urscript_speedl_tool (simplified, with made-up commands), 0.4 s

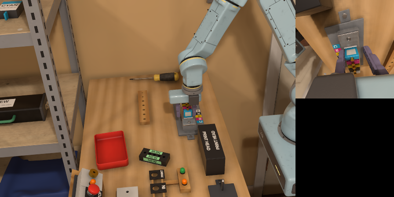R 98 837 1106, 0 100 0, -100 0 -5, 42. Base. Camera 1755, -4 57 82, 100 7 0

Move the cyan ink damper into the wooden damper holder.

speedl(in_tool([0.000, 0.000, 0.000, -0.01, 0.00, 0.01]), a=5)
rq_move(248)
set_base([0.000, 0.000, 0.000])
